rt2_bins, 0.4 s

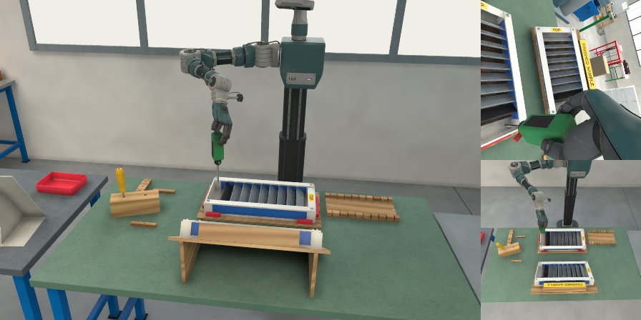R 560 -301 296, 18 -35 -92, 80 60 -7, 35, tips 26 24 124, 22 75 126, 6 72 125, -10 42 56, -21 38 54. Base. Camera 2033 -22 926, -89 -11 -43, -13 99 0

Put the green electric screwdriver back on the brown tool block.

0 149 54 128 128 130 118 202 128 128 128 128 128 128 128 128 128 128 128 128 128 128 128 128 128 128
